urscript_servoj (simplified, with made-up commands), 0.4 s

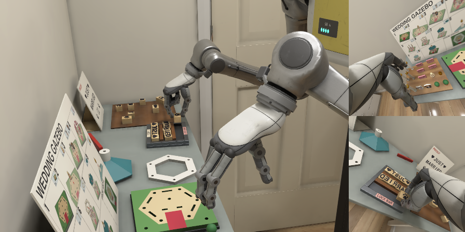R joints -21 14 13 133 9 -80 16, 362 -464 66, -1 -1 -100, 93 -38 0, 9, tips 16 33 134, 16 68 135, 7 48 68, -11 47 60. L joints 30 44 -39 134 25 -99 62, 552 200 218, 0 0 -100, -100 0 0, 104, tips 9 10 133, 25 -112 135, 6 -113 135, -11 -113 131. Torso joints 812. Base. Camera 866 688 596, -36 -84 -39, -91 41 -5
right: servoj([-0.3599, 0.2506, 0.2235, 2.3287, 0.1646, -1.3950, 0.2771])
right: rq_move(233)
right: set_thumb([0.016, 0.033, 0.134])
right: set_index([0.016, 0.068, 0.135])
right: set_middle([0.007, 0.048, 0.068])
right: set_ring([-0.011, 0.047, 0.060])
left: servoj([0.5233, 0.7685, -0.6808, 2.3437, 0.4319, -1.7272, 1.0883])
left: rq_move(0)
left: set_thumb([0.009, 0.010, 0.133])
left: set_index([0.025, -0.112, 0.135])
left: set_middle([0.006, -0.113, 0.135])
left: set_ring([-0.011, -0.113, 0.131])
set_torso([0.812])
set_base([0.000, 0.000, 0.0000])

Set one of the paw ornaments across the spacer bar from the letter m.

right: servoj([-0.3695, 0.2319, 0.2077, 2.2872, 0.1367, -1.3432, 0.2654])
right: rq_move(255)
right: set_thumb([0.017, 0.044, 0.131])
right: set_index([0.018, 0.058, 0.132])
right: set_ring([-0.011, 0.046, 0.061])
set_base([0.000, 0.000, -0.0003])
